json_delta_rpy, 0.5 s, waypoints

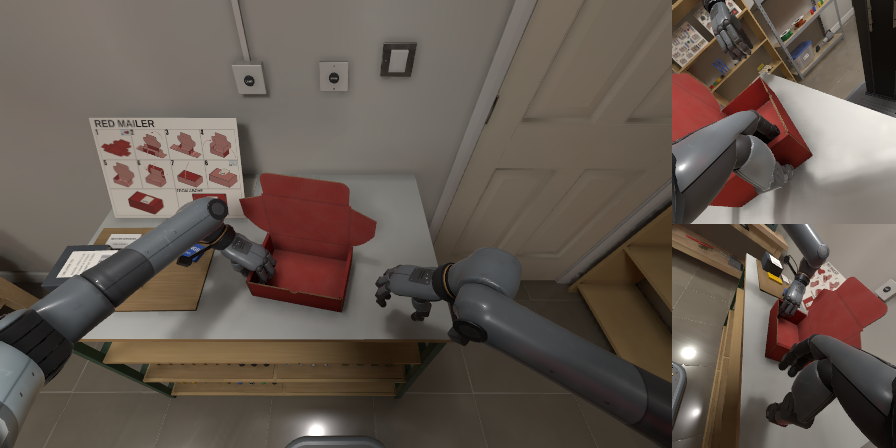R 391 -133 936, -1 -1 -100, 55 83 -1, 52, tips 16 13 123, 27 81 125, 6 81 125, -16 81 121. L 519 208 831, -1 0 -100, 21 98 0, 11, tips 15 -35 122, 25 -62 124, 6 -62 124, -14 -62 119. Base. Head 0 50. Camera 127 0 1516, 64 0 -76, 0 -100 0

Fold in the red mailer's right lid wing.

{"right": {"position": {"x": 0.1, "y": -0.1, "z": -0.2}, "thumb": {"thumb_x": 0.1, "thumb_y": 0.4, "thumb_z": 0.0}, "index": {"index_x": -0.4, "index_y": -0.4, "index_z": 0.0}, "middle": {"middle_x": 0.0, "middle_y": -0.6, "middle_z": 0.0}, "ring": {"ring_x": 0.4, "ring_y": -0.5, "ring_z": 0.0}}, "left": {"position": {"x": -2.6, "y": 0.1, "z": 41.2}, "rotation": {"roll": 0.0, "pitch": 0.0, "yaw": 0.3}, "grip": 0.22, "thumb": {"thumb_x": 1.6, "thumb_y": 7.3, "thumb_z": 1.4}, "index": {"index_x": 0.2, "index_y": -4.9, "index_z": 0.9}, "middle": {"middle_x": 0.0, "middle_y": -4.1, "middle_z": 1.2}, "ring": {"ring_x": -0.1, "ring_y": -4.8, "ring_z": 1.8}}, "base": {"forward": -0.1, "left": 0.0, "turn_left": 0.0}, "head": {"pan": -0.1, "tilt": -0.1}}
